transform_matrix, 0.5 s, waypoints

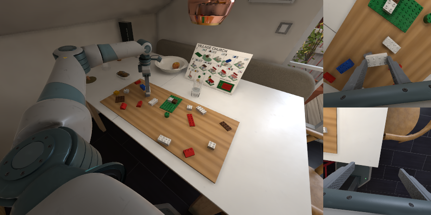R 420 -310 331, 0 0 -100, 0 -100 0, 128. L 605 562 103, 0 0 -100, -68 -74 0, 57. Base. Head 38 43. Camera 119 52 576, 57 45 -69, 62 -78 0
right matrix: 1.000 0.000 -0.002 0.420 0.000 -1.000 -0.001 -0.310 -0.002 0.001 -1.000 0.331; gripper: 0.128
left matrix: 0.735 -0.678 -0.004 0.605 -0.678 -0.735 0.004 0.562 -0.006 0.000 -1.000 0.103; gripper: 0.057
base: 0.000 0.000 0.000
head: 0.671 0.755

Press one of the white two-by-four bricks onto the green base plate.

right matrix: 1.000 0.000 -0.001 0.420 0.000 -1.000 0.000 -0.310 -0.001 0.000 -1.000 0.331
left matrix: 0.994 -0.110 0.000 0.632 -0.110 -0.994 -0.002 0.435 0.000 0.002 -1.000 0.104; gripper: 0.047
